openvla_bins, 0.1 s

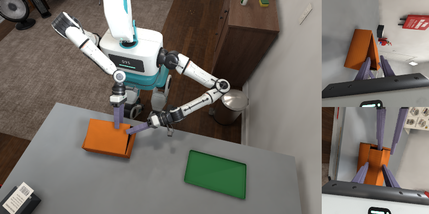R -226 93 903, -7 96 27, -10 26 -96, 52. L -161 130 875, -93 36 7, -15 -19 -97, 38. Base. Camera 934, -3 -49 -87

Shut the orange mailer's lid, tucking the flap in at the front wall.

128 128 129 128 128 128 104 140 123 125 127 129 127 76 128 128 128
